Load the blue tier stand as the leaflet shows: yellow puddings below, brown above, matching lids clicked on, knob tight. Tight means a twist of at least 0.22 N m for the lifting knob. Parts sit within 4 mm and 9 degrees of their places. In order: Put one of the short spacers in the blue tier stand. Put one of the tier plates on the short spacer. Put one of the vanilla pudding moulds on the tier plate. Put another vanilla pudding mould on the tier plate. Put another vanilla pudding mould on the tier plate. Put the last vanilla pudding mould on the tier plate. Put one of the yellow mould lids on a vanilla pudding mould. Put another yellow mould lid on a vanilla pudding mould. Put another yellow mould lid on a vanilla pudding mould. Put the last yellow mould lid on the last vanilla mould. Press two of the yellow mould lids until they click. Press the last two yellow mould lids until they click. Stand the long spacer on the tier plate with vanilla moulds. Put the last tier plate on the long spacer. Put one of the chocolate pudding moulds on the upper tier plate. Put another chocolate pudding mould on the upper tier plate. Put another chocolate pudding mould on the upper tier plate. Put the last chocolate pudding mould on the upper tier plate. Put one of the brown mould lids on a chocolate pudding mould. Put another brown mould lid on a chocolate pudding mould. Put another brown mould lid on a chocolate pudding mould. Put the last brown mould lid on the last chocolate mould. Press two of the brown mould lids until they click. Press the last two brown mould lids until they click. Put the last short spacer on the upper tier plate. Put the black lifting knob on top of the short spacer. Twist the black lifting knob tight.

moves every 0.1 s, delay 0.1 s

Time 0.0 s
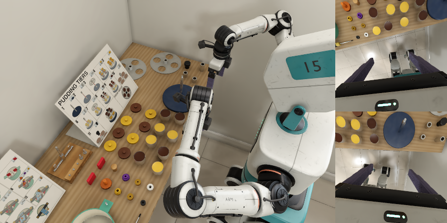C554 R551725452500600500548500587128e615670490 L522720374500600500549500587128e507664301

hold
B499500504
B496500516
B492500532
L500500498 B489500546
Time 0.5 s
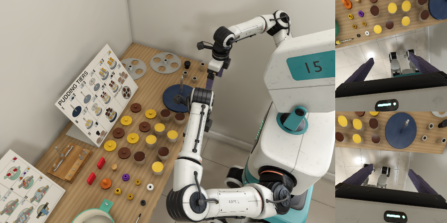C554 R548725449500600500544500590128e610670489 L523720369500600500544500590128e512664295

R499499498 B487499557
R499500499 B485499564
B484499568
B484499567
